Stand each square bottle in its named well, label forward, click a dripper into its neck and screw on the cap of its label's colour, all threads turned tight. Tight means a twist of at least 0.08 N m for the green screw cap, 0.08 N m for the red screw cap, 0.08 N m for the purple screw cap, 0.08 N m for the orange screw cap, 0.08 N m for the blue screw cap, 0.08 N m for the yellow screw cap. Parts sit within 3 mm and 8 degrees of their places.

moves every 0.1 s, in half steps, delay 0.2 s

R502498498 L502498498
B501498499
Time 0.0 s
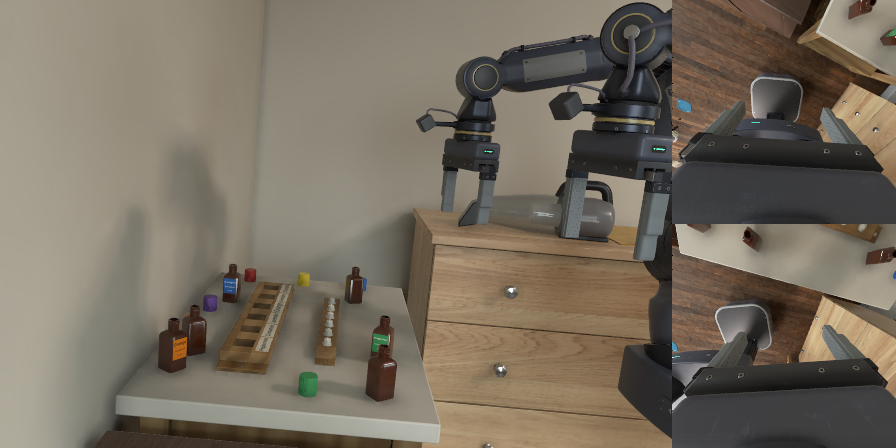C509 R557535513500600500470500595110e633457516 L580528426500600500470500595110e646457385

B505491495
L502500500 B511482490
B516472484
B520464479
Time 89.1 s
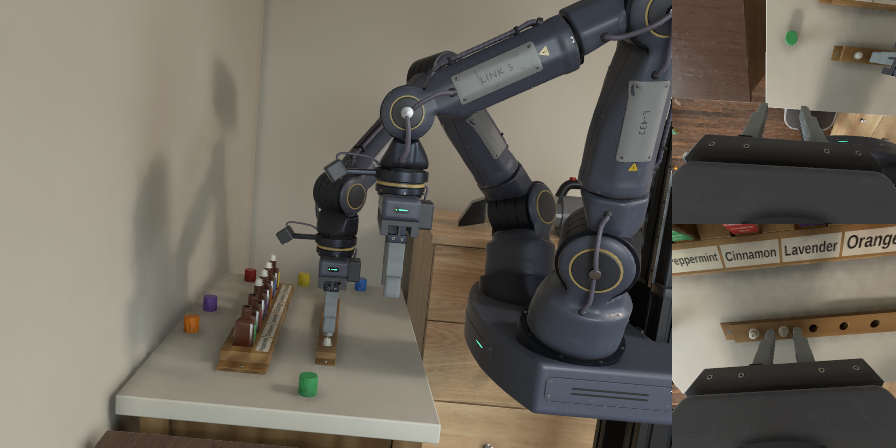C509 R503587503500600500502500600026e545477545 L522553450500600500503500600046e590456442

hold
R502498500500500502474
hold
hold
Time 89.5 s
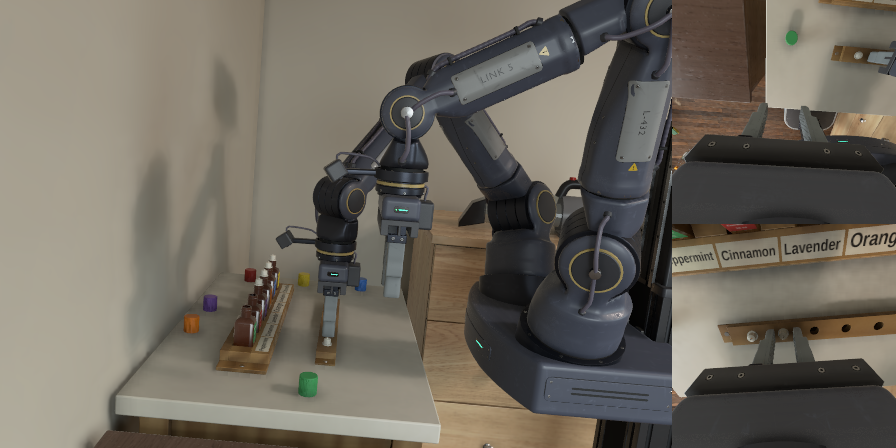C509 R503589503500600500502500600026e545477544 L522553450500600500503500600046e590456442

hold
hold
hold
hold
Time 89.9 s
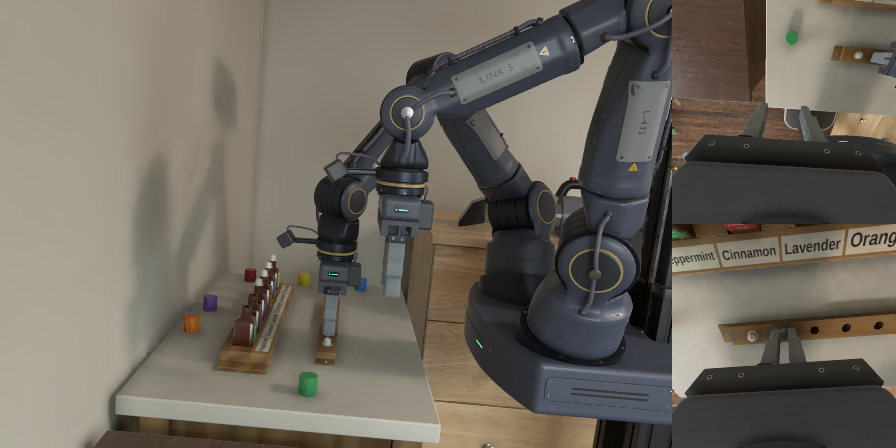C509 R503588503500600500502500600011e545477544 L522553450500600500503500600046e590456442

R502498502
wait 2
R502484502
R500466502
R496432500
R488406499
R466398496
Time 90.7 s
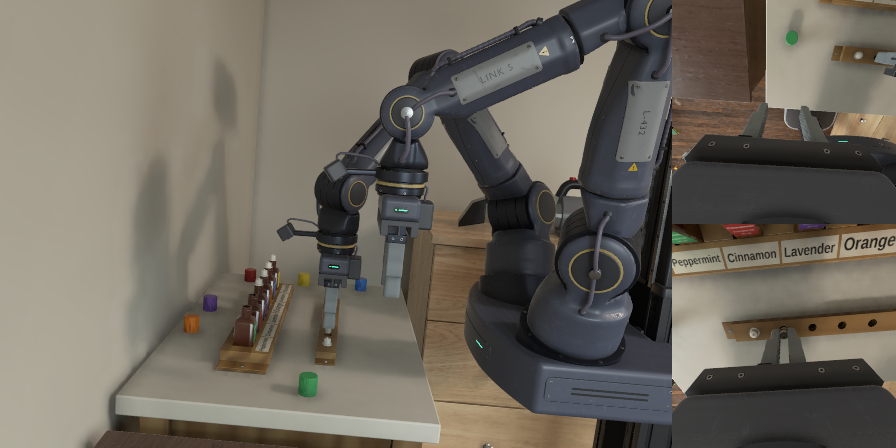C509 R503582503499600500502500600011e547474546 L522553450500600500503500600046e590456442

R440416492500500498500
R411450486
R393478482
R397498483
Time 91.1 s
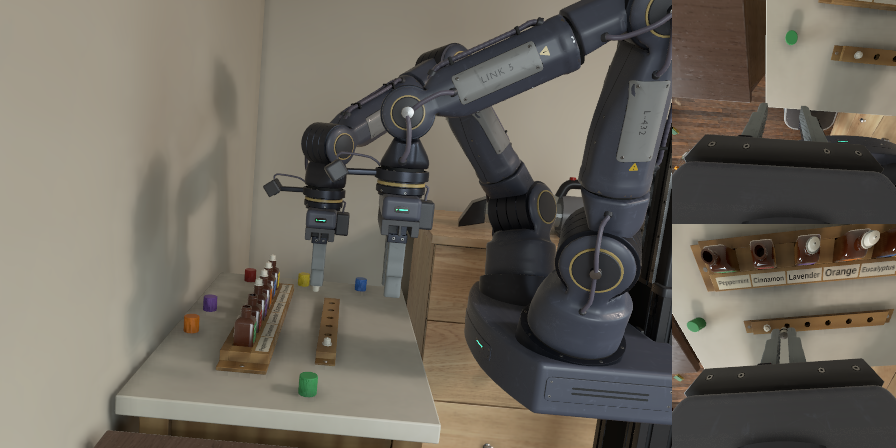C509 R491565501500600500502500600011e546474548 L522553450500600500503500600046e590456442

R409500485
R437502489
R464502495
R486512499
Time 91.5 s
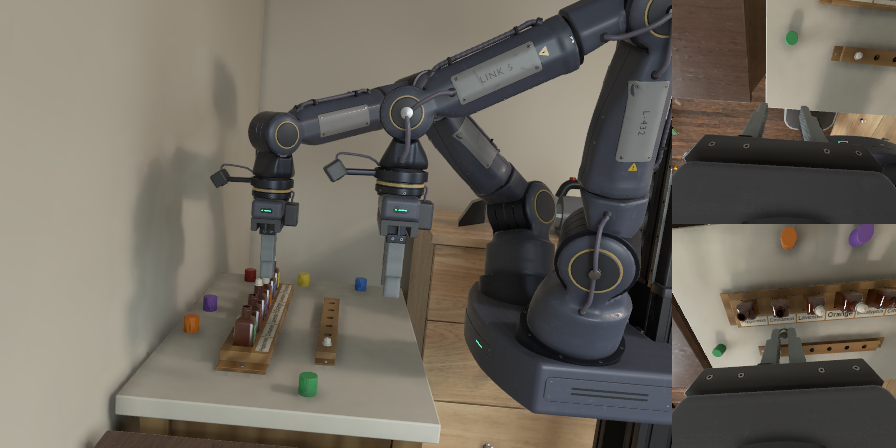C509 R473564498501600500502500600011e535489541 L522553450500600500503500600046e590456442

R496518500
R500514500
R502506502
hold
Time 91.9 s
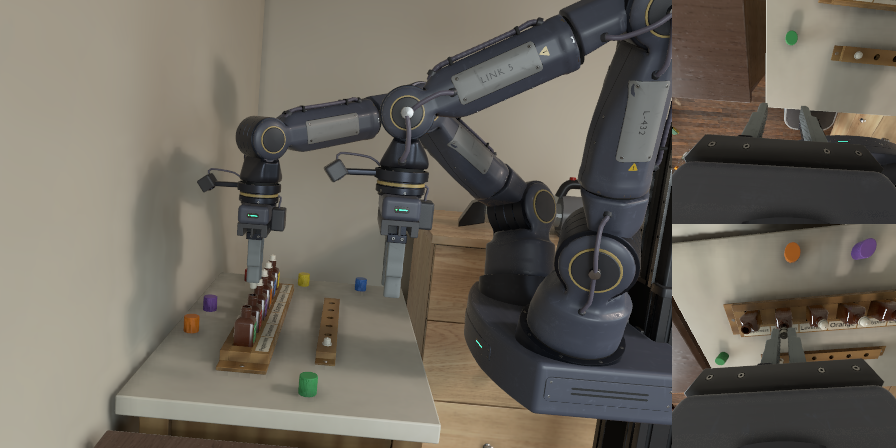C509 R470567497500600500502500600011e534491540 L522553450500600500503500600046e590456442

hold
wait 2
R502506502
R502514502
R502516502
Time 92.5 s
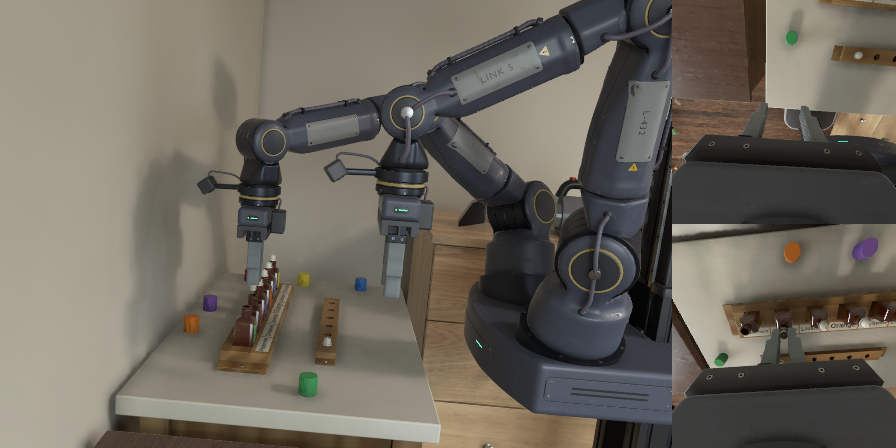C509 R470567498500600500502500600011e534491540 L522553450500600500503500600046e590456442

R502514502
R502512502
R502514502
R502512502
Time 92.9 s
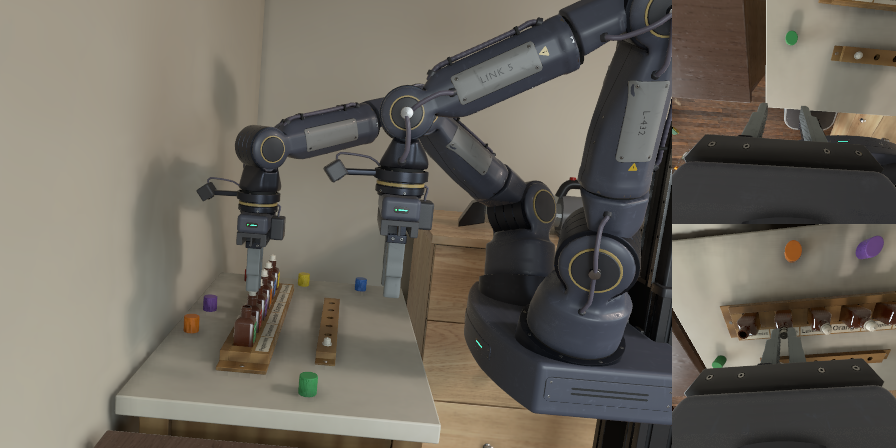C509 R470571497500600500502500600011e533492540 L522553450500600500503500600046e590456442

R502516502
R502518502
hold
hold
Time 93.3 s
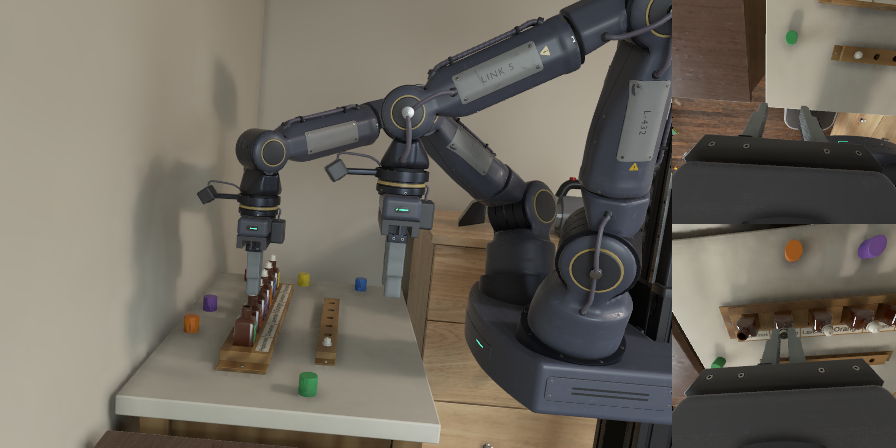C509 R470572497500600500502500600011e533493540 L522553450500600500503500600046e590456442

R502500502500500500511
R502502502500500500515
R502502502
hold
hold
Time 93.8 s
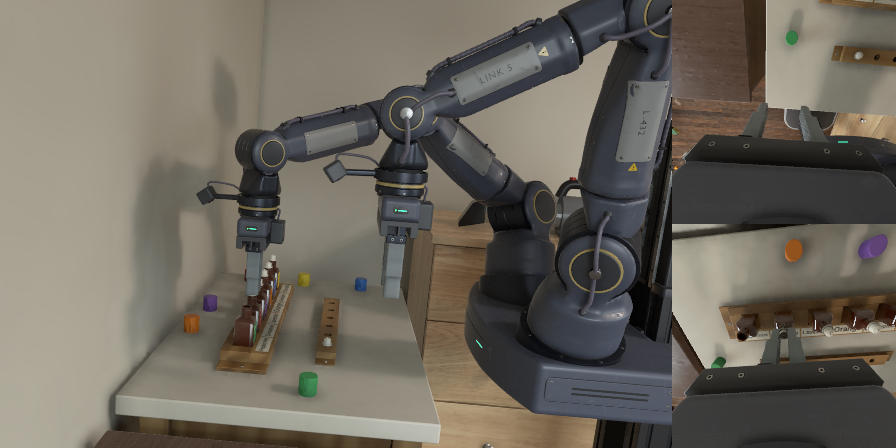C509 R470572497500600500502500600018e533493540 L521553450500600500503500600046e590457442

R502494502
R502482502
R504472502
R508474501
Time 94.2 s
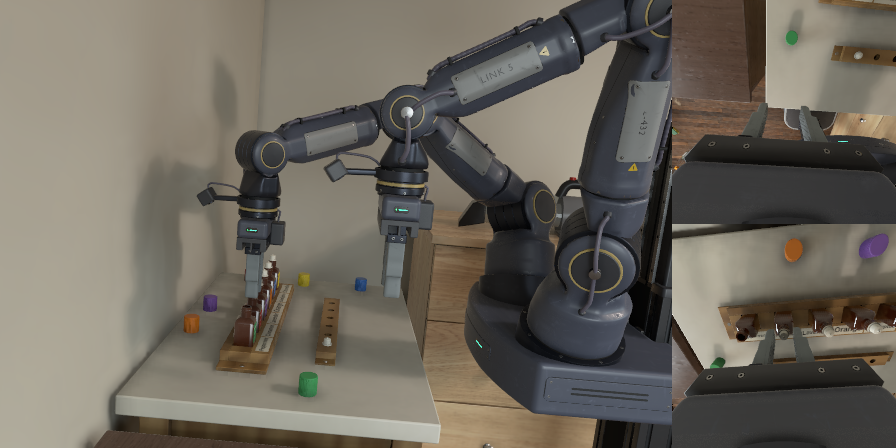C509 R470572498500600500502500600026e533492540 L522553450500600500503500600046e590456442

R518484497
R543492493
R567496489
R595498487
